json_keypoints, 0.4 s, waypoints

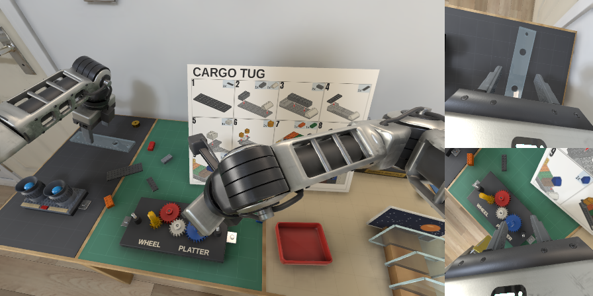R 299 11 898, 31 30 -90, 69 -72 0, 49. L 600 329 856, 13 39 -91, 95 -31 0, 68. Base. Camera 119 -7 1263, 67 -7 -74, -10 -100 0
{"right": {"points": [261.5, -24.3, 1005.9, 275.2, 36.0, 897.5, 322.6, -13.7, 897.6]}, "left": {"points": [584.8, 282.0, 965.9, 641.9, 315.1, 856.4, 558.3, 342.4, 856.5]}, "base": [0.0, 0.0, 0.000]}

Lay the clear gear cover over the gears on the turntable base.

{"right": {"points": [312.7, -106.2, 1031.0, 344.8, -50.7, 923.9, 375.9, -111.9, 923.5]}, "left": {"points": [589.2, 291.8, 929.9, 646.5, 324.4, 820.5, 563.2, 352.4, 820.5]}, "base": [-0.1, 0.1, 0.000]}
